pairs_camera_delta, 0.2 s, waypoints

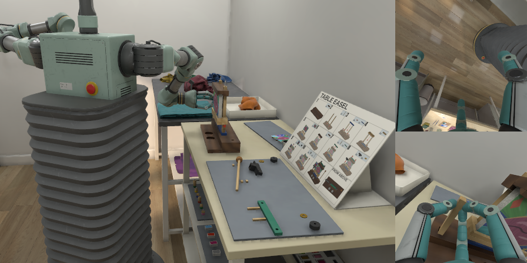R 82 -161 1702, 99 3 10, 9 32 -94, 8, tips 0 -17 145, 6 7 142, -6 7 142. L -614 -270 1612, -2 95 32, 94 13 -30, 142, tips 0 82 146, 72 -41 146, -72 -41 146. Base. Camera 571, 2 -94 -33

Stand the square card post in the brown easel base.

R: position x=+12 y=-1 z=-1 rotation rx=+0.5 ry=+1.1 rz=-2.0 grip=-8 thumb thumb_x=+0 thumb_y=+14 thumb_z=-7 index index_x=-9 index_y=-9 index_z=-7 middle middle_x=+9 middle_y=-9 middle_z=-6 | L: position x=+0 y=+0 z=+0 thumb thumb_x=+0 thumb_y=+0 thumb_z=+1 index index_x=-1 index_y=+0 index_z=+0 middle middle_x=+0 middle_y=+0 middle_z=+0 | base forward=+0 left=+0 turn_left=+0.0
